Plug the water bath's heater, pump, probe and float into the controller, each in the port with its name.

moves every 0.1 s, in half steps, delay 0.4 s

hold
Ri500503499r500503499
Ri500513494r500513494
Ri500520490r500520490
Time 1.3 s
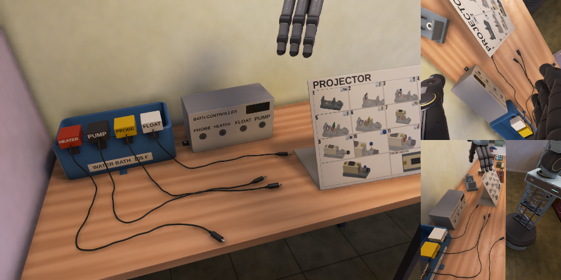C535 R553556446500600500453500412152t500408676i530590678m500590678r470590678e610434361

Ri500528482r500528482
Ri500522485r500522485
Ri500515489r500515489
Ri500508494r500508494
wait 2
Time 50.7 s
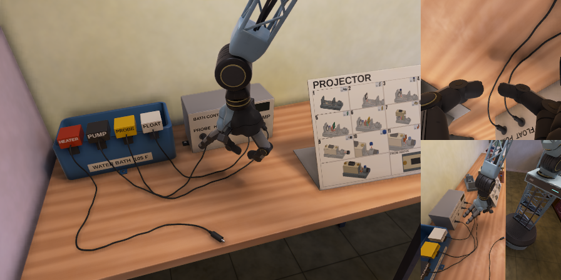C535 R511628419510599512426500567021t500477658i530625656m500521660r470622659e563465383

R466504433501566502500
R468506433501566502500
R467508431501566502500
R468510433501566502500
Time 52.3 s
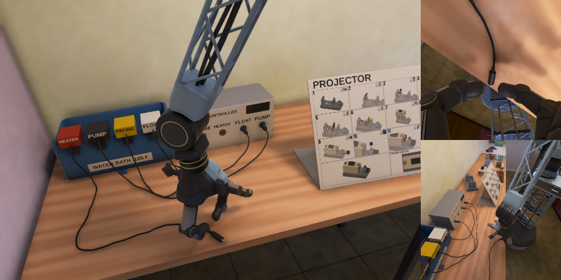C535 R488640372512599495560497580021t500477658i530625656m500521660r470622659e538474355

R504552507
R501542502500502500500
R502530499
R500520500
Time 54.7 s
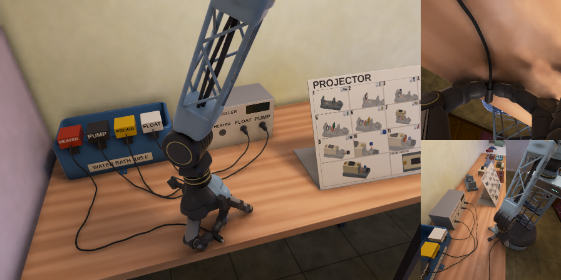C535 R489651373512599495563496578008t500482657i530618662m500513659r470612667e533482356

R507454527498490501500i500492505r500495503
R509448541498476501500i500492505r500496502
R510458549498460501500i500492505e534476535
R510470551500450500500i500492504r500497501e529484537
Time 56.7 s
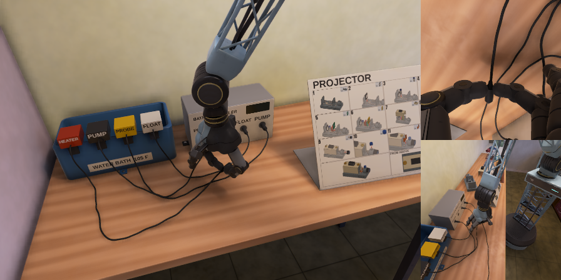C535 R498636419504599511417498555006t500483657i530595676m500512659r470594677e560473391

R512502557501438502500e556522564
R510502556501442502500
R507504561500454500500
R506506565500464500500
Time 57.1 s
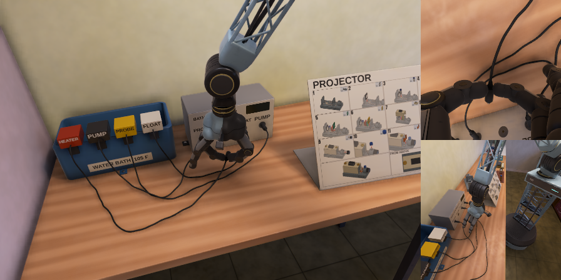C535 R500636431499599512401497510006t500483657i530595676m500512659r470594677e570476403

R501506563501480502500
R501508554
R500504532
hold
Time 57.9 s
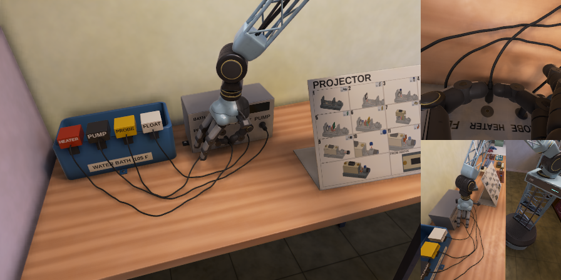C535 R502638452492599510406496466006t500483657i530595676m500512659r470594677e583486419

R501500502
R498500507
R495498512
R494498514
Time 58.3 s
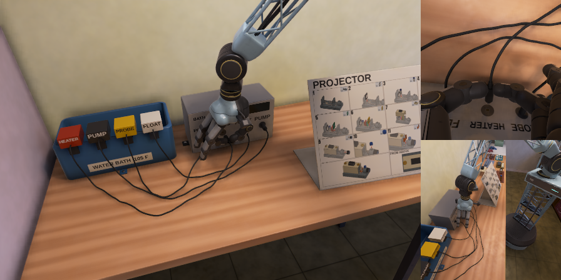C535 R502638452493599510406497466006t500483657i530595676m500512659r470594677e582486418

R494500514
R498500513
R499500511
R499500509
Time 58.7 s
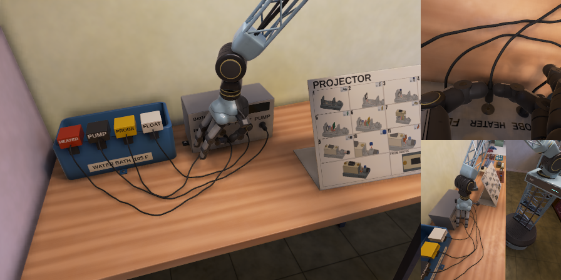C535 R501638454493599510406497466006t500483657i530595676m500512659r470594677e582487419

R498500507
R499500509
R499498509
R497498509
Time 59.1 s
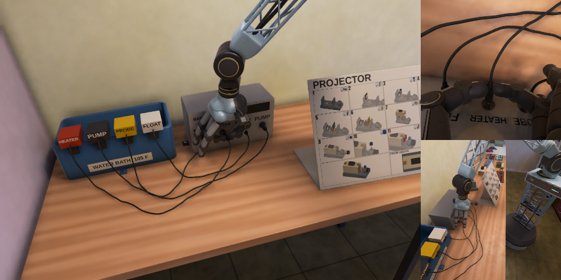C535 R501638456493599510406497466006t500483657i530595676m500512659r470594677e582488420

R495498510
R497500509500500500500
hold
hold
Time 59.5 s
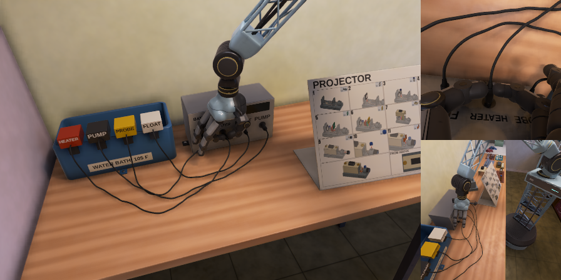C535 R500638458493599510406497466006t500483657i530595676m500513659r470594677e582489420

R497498505500500500500m500476485
Rt500510495i500507497m500483490r500506497
R499500504t500502499i500517491m500496497r500513493
R499500503t500496501i500522487m500505501r500525484
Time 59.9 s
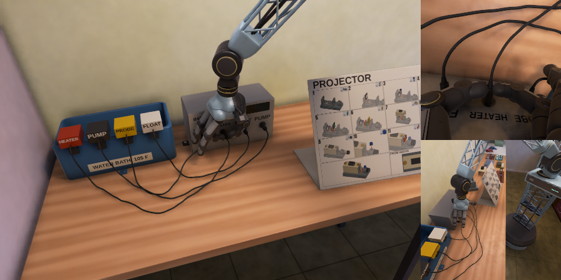C535 R500638458493599510406497465006t500483657i530595676m500513659r470594677e582489421

Rt500496501i500518488m500506501r500517490
R497500499499502498500t500495501i500519484m500506501r500516489
R499504492501502496500i500516485r500510492
R502508487502502493500t500499500i500512489m500501500r500507494
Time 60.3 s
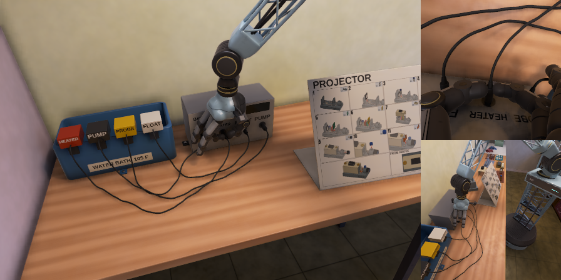C535 R500638458493599510406497465007t500483657i530605671m500514660r470602673e582489420

R503510484502502493500i500502499
R501512485502504493500i500497503e480504492
Ri500495505
R499504498501500497500
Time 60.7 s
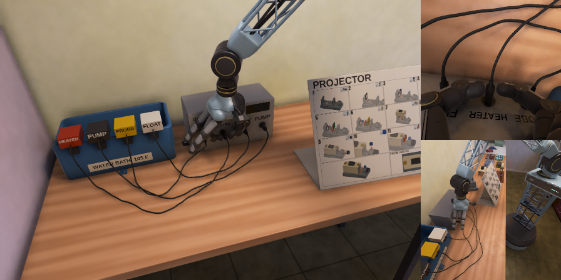C535 R500638457495599511406499466018t500478658i530627654m500520661r470622660e580489419

hold
hold
R500494500t500503500m500496499
R501490502t500505500m500494499
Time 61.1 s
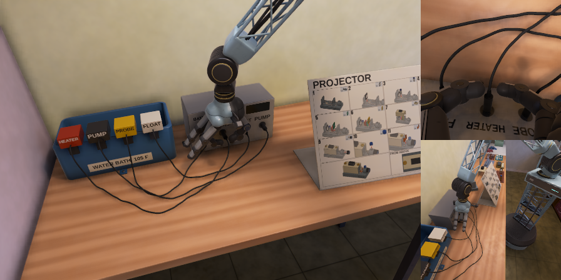C535 R501640455499599512405503468017t500479658i530626656m500519660r470624657e577490418

Rm500495500
Rt500504500m500495500
R497500499t500503500m500495500
Rt500498500m500495500
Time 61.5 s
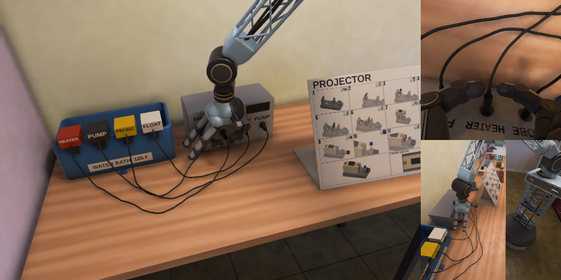C535 R500640455500599512406503467015t500480658i530625657m500518660r470624657e577489418

R496498501t500498500m500498500
R496500506t500504497i500497503m500494496r500498502
R495500510t500509495i500493506m500489492r500493506
R496500514t500514492i500493506m500483488
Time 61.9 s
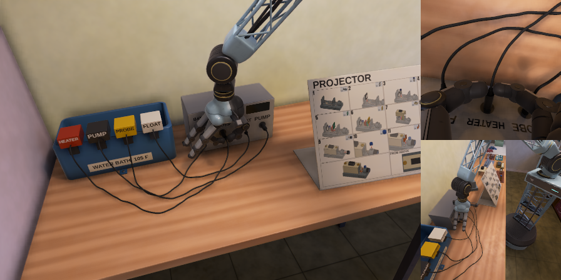C535 R500639455500599512406503467005t500484658i530625657m500512660r470624657e577489418

R495500516t500515492i500493506m500479486r500492506
R495500516t500515492i500492506m500478486r500492506
R493498517i500492506r500492506
Ri500492506r500492505
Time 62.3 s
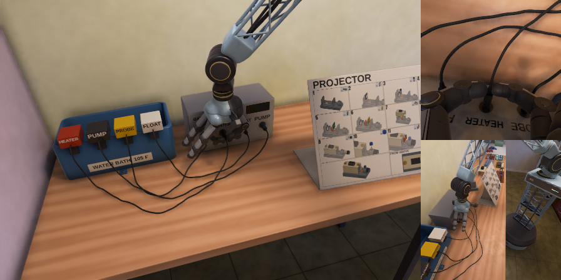C535 R500639456500599512406504467003t500483657i530621660m500510659r470621660e577490418

Ri500492505r500492505
Rt500515492r500492505
Ri500497502r500492505
Ri500495502r500493504
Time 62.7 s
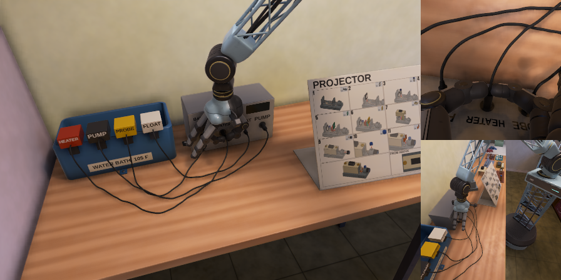C535 R500639457500599512405504468001t500484656i530612667m500509658r470612667e577490418

R495500510
R497500503
R497500499i500494503r500498501
R499500496i500493503m500478486
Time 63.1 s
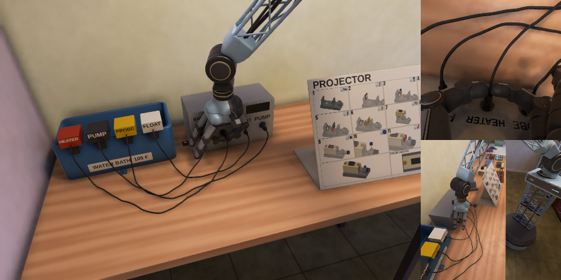C535 R500639457500599512405504468001t500484657i530607671m500509658r470602673e577490418

R499500496
hold
hold
R499500498m500479486
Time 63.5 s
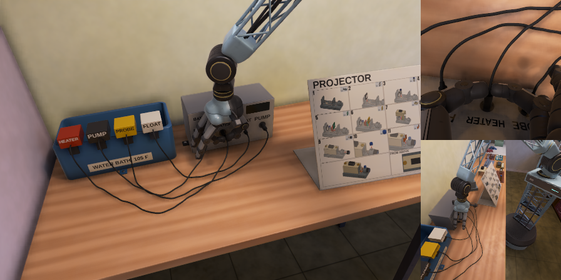C535 R500639456499599513405503468001t500485657i530600674m500509658r470599675e577489418

R500500500t500505496i500508496m500491493r500508496
R500498500t500490501i500520489m500511500r500515491
R499494498t500480501i500524486m500523501r500523484
R499482496t500479501i500520487m500526502r500519486
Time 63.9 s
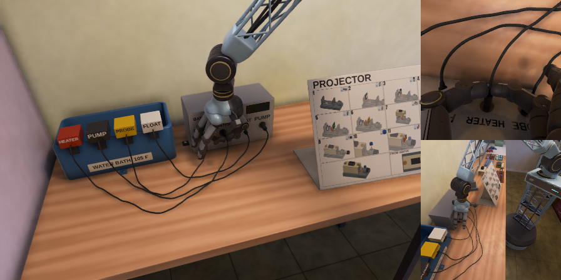C535 R500639456499599512405503468000t500485657i530595676m500509659r470598675e577490418

R501470491t500483502i500513490
R505450482t500492501m500509501r500506494
R509436468m500502500
R510428453r500502498e528442470
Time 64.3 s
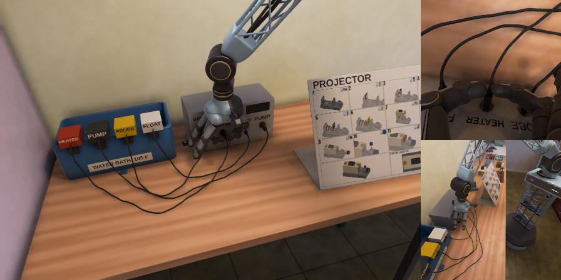C535 R500638456499599512406503467024t500474657i530616665m500522659r470615665e577489418

R515430443t500500499
R516436438t500501500
R515444436
R514456445
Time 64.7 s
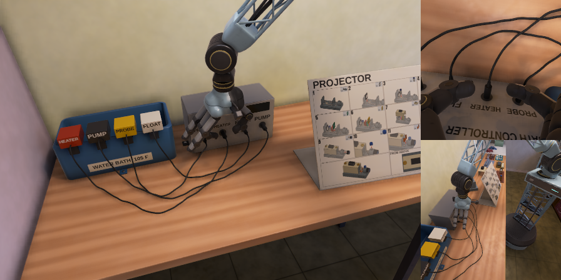C535 R501627451499599512406503467048t500463658i530623658m500535660r470623658e581478412

R510470459
R506484479
hold
R500500500
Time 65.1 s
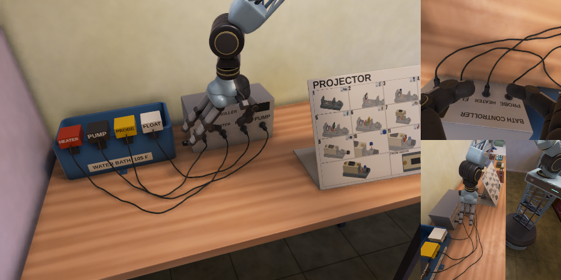C535 R504614438499599513406503467048t500464658i530623658m500535660r470625656e586466404

hold
hold
hold
hold
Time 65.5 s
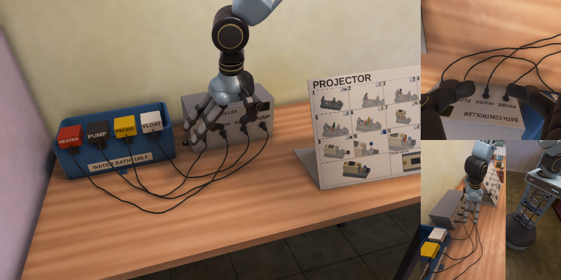C535 R505611434499599512406503467047t500464658i530623658m500535660r470625656e587464402

hold
hold
hold
hold
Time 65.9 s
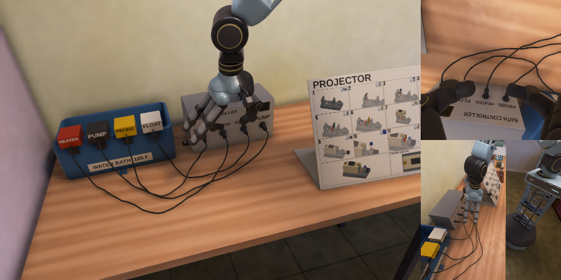C535 R505611434500599512406504467047t500464658i530623658m500535660r470625656e587464402

hold
hold
hold
hold
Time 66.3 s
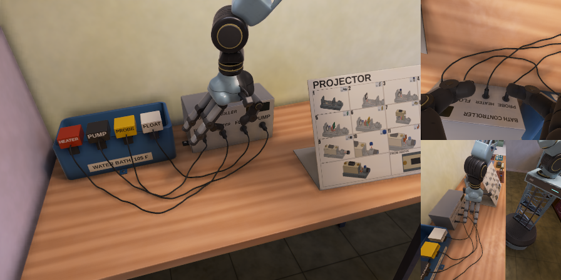C535 R505611434500599512406504467047t500464658i530623658m500535660r470625656e587464402

hold
hold
hold
hold
